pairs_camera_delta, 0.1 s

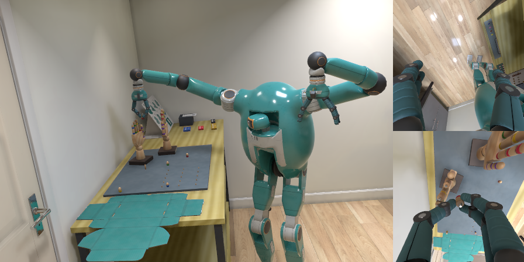R -317 -93 2082, 10 96 27, 99 -12 5, 5, tips 0 -12 145, 12 12 146, -12 8 146. L 492 -47 1448, 10 96 26, -82 -6 56, 126, tips 0 75 145, 12 -74 147, -12 -74 147. Base. Camera 1560, -11 -96 -26

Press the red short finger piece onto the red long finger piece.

R: position x=-25 y=-4 z=+17 rotation rx=+0.4 ry=-0.1 rz=+0.1 grip=-5 thumb thumb_x=+0 thumb_y=+7 thumb_z=-3 index index_x=+0 index_y=-8 index_z=-3 middle middle_x=+0 middle_y=-4 middle_z=-1 | L: position x=+0 y=+0 z=+0
